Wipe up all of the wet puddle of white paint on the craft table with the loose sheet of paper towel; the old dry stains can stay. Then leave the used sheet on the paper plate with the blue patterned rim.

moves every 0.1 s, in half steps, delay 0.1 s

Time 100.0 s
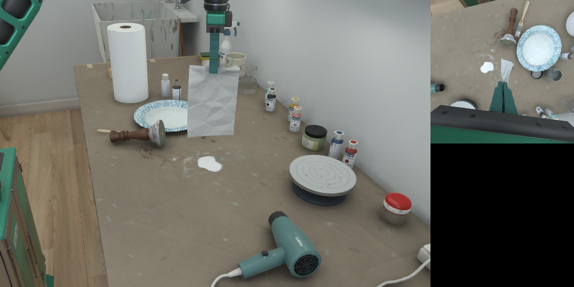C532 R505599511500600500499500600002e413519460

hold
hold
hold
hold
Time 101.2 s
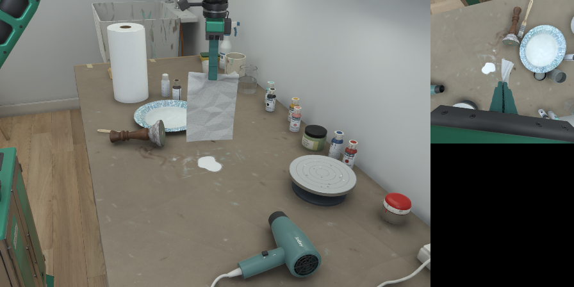C532 R504604507500600500498500600002e412518458

R496522451
R498516450
R499516447
R500518449
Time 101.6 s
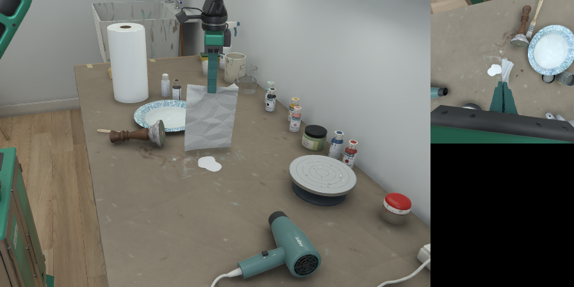C532 R504609497500600500498500600002e411515452

R498522450
R498524454
R497518466
R498514477
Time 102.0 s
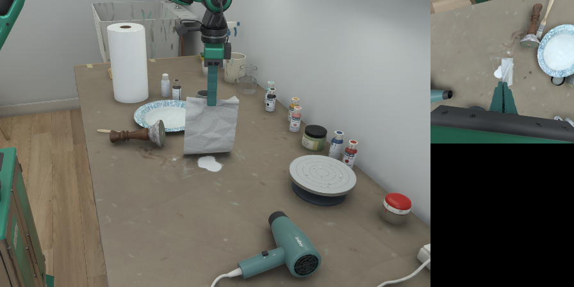C532 R504614487500600500498500600002e411514447

R499512485
R499512485
R499512483
R497512484
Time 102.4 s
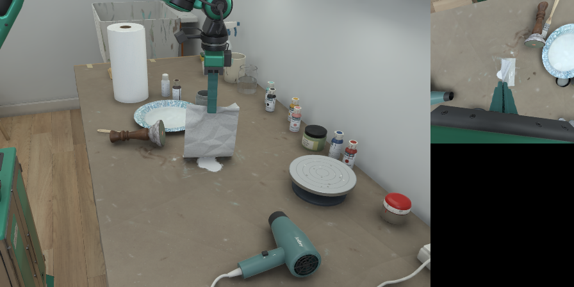C532 R505617483500600500498500600002e411514445

R497512484
R498510486
R499510483
R499512483
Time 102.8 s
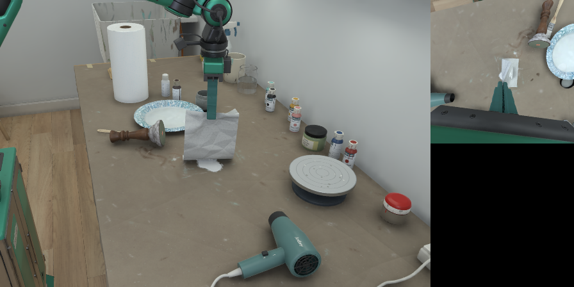C532 R505620480500600500498500600002e411514444

R499512483
R499512483
R497512484
R498512486
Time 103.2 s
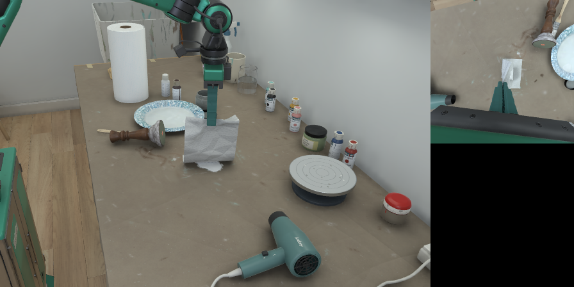C532 R505624477500600500498500600002e412514442

R499510485
R499512483
R499512483
R499512483
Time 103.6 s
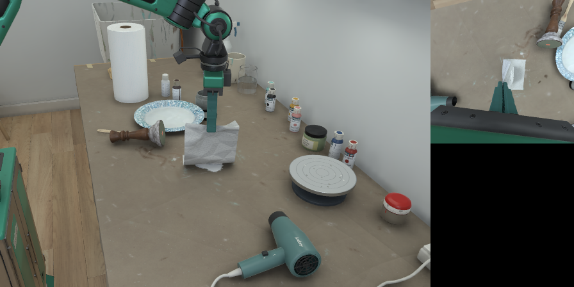C532 R505627473500600500498500600002e412514441

R498512486
R498512486
R498512486
R499512483
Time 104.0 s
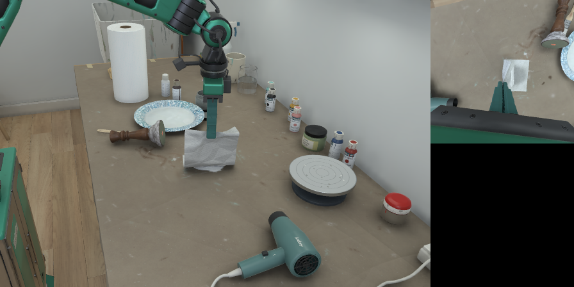C532 R505630470500600500498500600002e413514440

R499512483
R499512483
R498512486
R498512486
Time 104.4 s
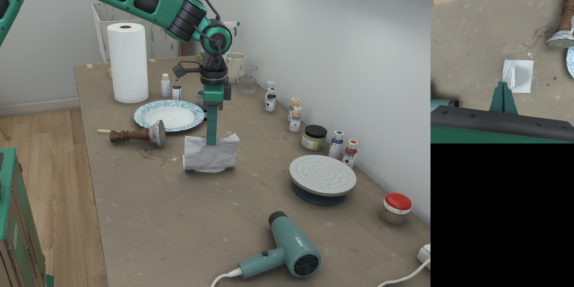C532 R505633467500600500498500600002e414514439

R498512486
R499512485
R499514485
R498514486
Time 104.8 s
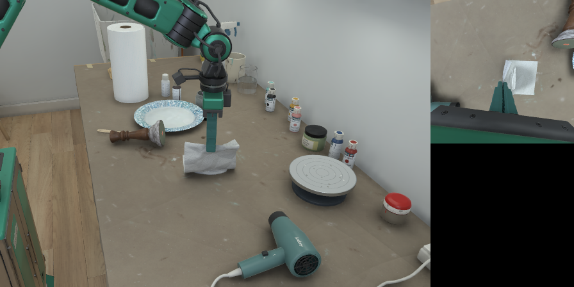C532 R505636464500600500498500600002e414515438

R498512486
R499512485
R499514485
R498514486
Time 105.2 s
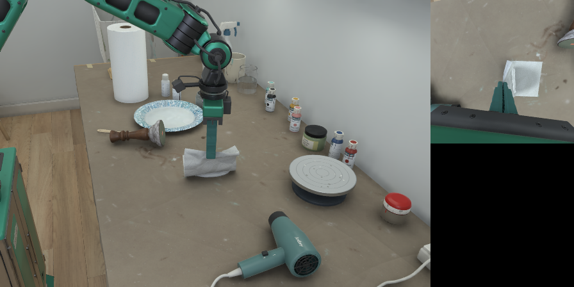C532 R505640461500600500498500600002e416515437

R498514486
R498514487
R498514487
R498514487
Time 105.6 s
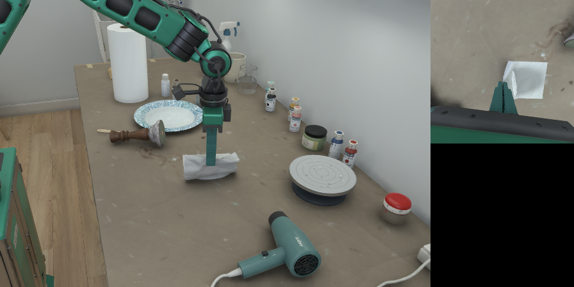C532 R505643458500600500498500600002e417516436

R498516487
R497516488
R498514487
R499514489
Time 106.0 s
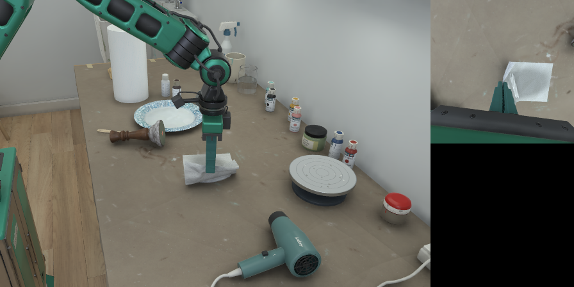C532 R505647456500600500498500600002e418517436

R499516489
R498516490
R497516488
R497516488
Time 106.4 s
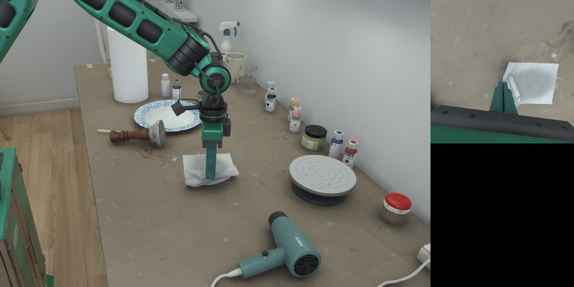C532 R505651453500600500498500600002e420518435

R499516489
R499516489
R498514490
R498516490
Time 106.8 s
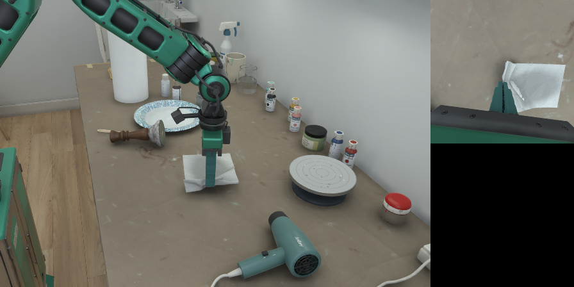C532 R505655451500600500498500600002e422520435

R499516489
R499516489
R498516492
R498516492
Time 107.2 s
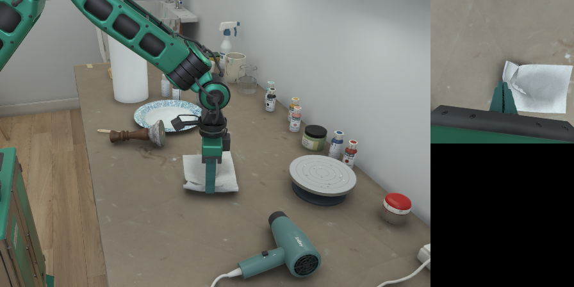C532 R505659449500600500498500600002e424521434

R497508495
hold
R497498499
hold
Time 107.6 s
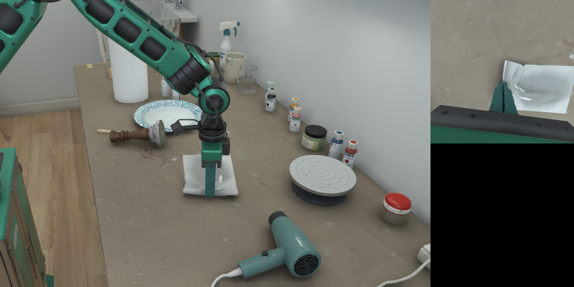C532 R505661448500600500498500600002e425522434

hold
R497498493
R498500486501502502500
R499500483
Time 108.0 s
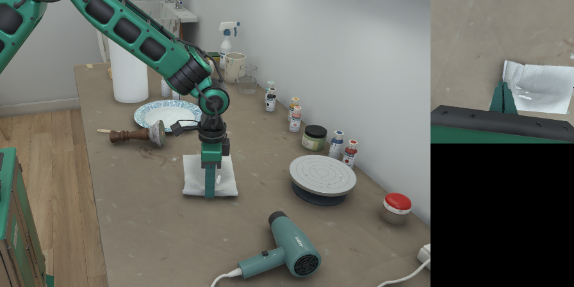C532 R505661447500600500498500600002e425522434

R499500483
R498498481
R498498481
R498496481
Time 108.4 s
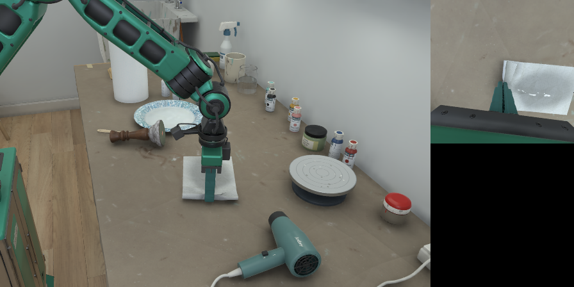C532 R505662444499600500499500600002e425522432

R500496482
R500498482
R498498481
R498498481
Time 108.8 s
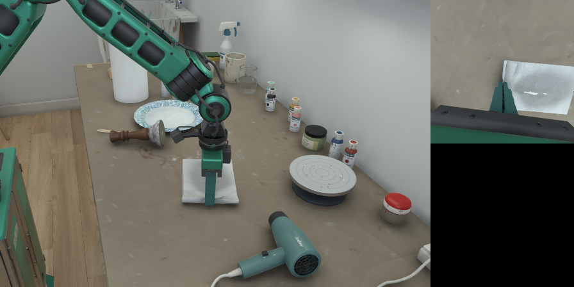C532 R505662440499600500498500600002e425522430

R499498480
R499498483
R499496483
R498496481
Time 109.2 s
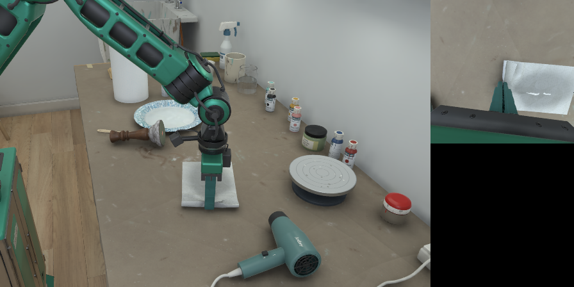C532 R505662436499600500499500600002e425522429

R499496483
R497488495
R499478507
R499466516
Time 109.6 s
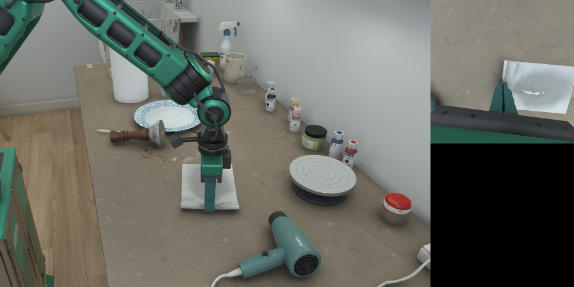C532 R505660434499600500499500600002e424521428

R499462521
R497458521
R497458521
R498458523
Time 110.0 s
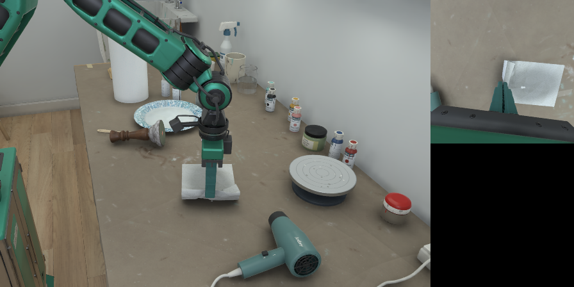C532 R505652439500600500499500600002e421519429

R498460523
R498460523
R497460526
R498462528
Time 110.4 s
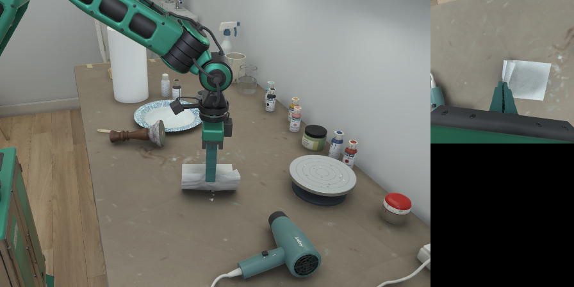C532 R505644444500600500499500600002e417516431

R498462528
R499462529
R496464529
R496466529
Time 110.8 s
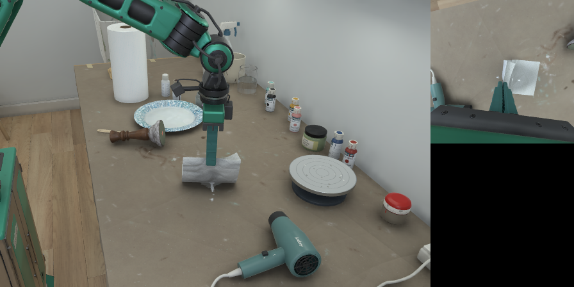C532 R505636450500600500498500600002e414514433

R497466530
R499466529
R497464530
R498464532
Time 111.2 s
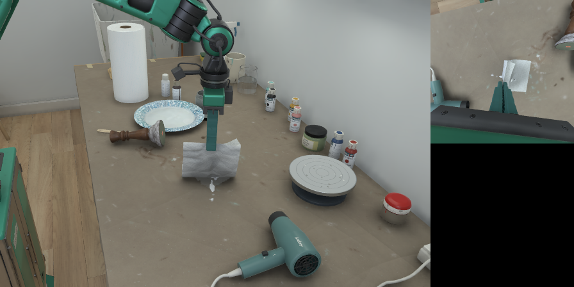C532 R505629457500600500499500600002e412513435

R498468532
R498468532
R497468530
R497468530
